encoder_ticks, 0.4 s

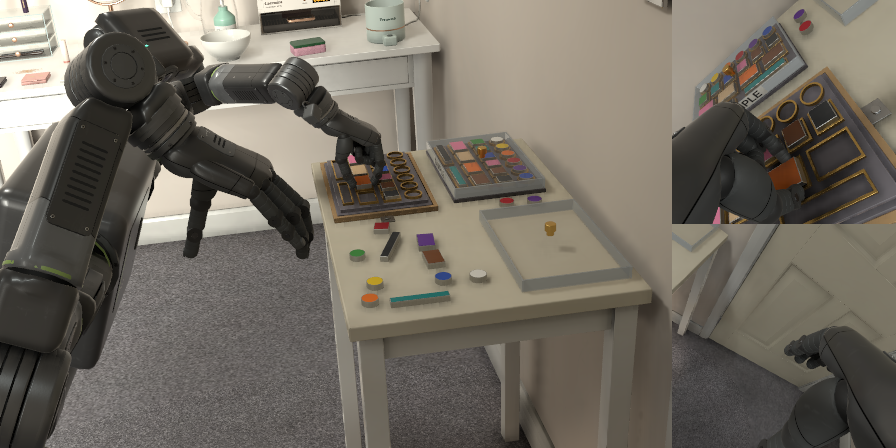R joints 164 75 -78 119 -72 111 -133, 368 -328 263, 0 0 -100, 100 0 0, 96, tips 15 -12 123, 21 106 124, 4 106 125, -13 107 122, -28 104 102. L joints 127 81 -92 126 69 -76 54, 512 339 37, 2 0 -100, -99 -11 -2, 13, tips 15 -27 124, 15 -65 125, 6 -44 63, -10 -42 56, -22 -42 51. Torso joints 73. Base. Camera 478 -1168 684, -1 90 -44, 100 -2 -8
3914,2907,1158,3400,1224,3316,537,96,15,-12,123,21,106,124,4,106,125,-13,107,122,-28,104,102,3490,2971,1000,3487,2838,1188,2663,13,15,-27,124,15,-65,125,6,-44,63,-10,-42,56,-22,-42,51,73,0,0,2048

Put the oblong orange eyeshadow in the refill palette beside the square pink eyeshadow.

3914,2907,1158,3400,1224,3316,537,96,15,-12,123,21,106,124,4,106,125,-13,107,122,-28,104,102,3490,2971,1000,3487,2838,1188,2662,14,15,-26,124,15,-66,125,6,-44,63,-10,-42,56,-22,-42,51,73,0,0,2048
